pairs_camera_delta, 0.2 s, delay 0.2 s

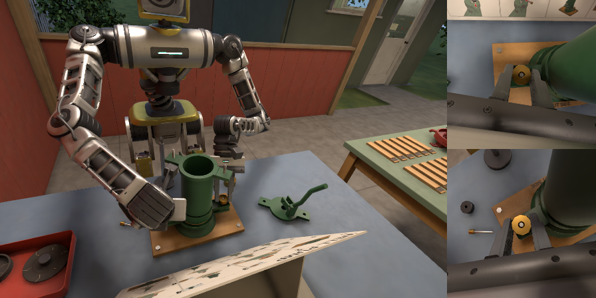R -152 165 582, -13 31 94, 99 5 12, 27. L 0 140 641, -3 100 2, -99 -3 -15, 27. Base. Camera 570, 11 -80 -58

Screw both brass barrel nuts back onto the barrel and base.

R: position x=+0 y=+1 z=+0 rotation rx=-3.6 ry=+22.9 rz=+16.9 grip=-27 | L: position x=+0 y=+1 z=+0 rotation rx=-3.1 ry=+23.2 rz=+16.8 grip=-27 | base forward=+0 left=+0 turn_left=+0.0
